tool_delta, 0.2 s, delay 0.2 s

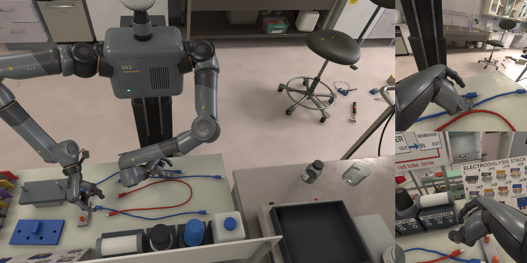R -327 936 389, 65 73 -19, -28 1 -96, 19, tips 26 20 124, 26 72 125, 6 40 65, -13 38 59. L -73 1035 596, 66 75 4, 4 2 -100, 19, tips 26 -20 124, 26 -72 125, 6 -40 65, -13 -38 59. Base. Camera 1937, 5 78 62, 100 -6 0

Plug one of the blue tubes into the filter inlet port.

R500500500500500500499t500500500i500500500m500500500r500500500 L501500502499500502499t500500500i500500500m500500500r500500501 B500500500
